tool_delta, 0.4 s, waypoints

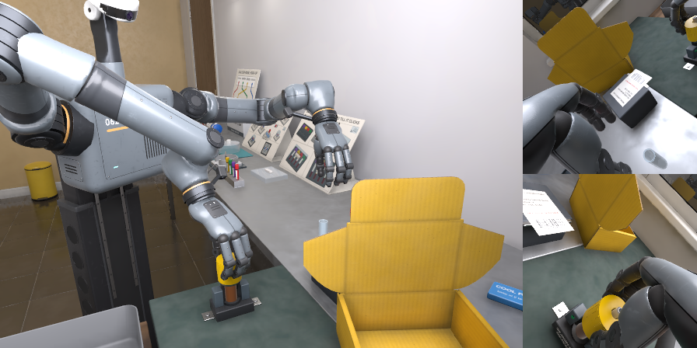R -77 388 641, -1 100 0, 70 0 -71, 39, tips 18 18 124, 26 73 125, 6 74 124, -15 69 121. L 156 294 889, -1 100 1, -23 -1 97, 56, tips 17 -11 124, 27 -83 125, 6 -83 124, -16 -83 121. Base. Camera 496, -1 30 95, 100 4 0

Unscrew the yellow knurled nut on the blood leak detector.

R499500499499501435485t502528493i499485496m500492497r500500500 L500499500500500500501t500500500i500500500m500500500r500500500 B500500500
